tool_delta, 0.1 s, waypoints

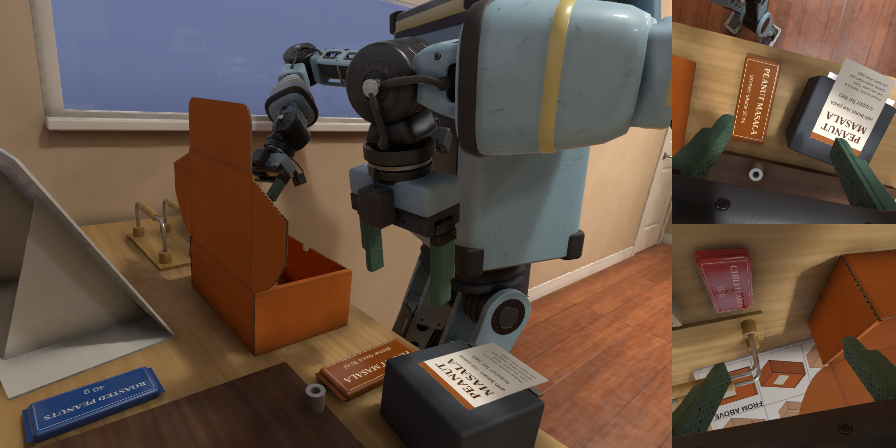R -176 229 861, -37 68 -63, 80 -11 -59, 105. L 90 187 430, 18 98 13, 60 0 -80, 90. Base. Camera 346, 2 29 96, 100 -7 0

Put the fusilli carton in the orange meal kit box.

R508474503515508529500 L500500499500500499500 B500500500
